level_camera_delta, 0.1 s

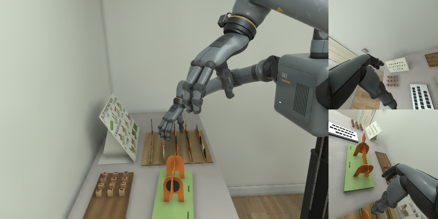R 24 517 1086, -1 100 0, -71 -1 -70, 85, tips 17 -4 124, 28 97 125, 6 98 125, -17 97 121. L 89 168 524, 0 100 0, 86 0 52, 96, tips 17 13 122, 29 -106 123, 6 -107 125, -18 -107 121. Base. Camera 701, -2 34 94, 100 4 0

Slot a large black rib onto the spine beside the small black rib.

R502502542501482499500t500501500i500500500m500500500r500500500 L500500500
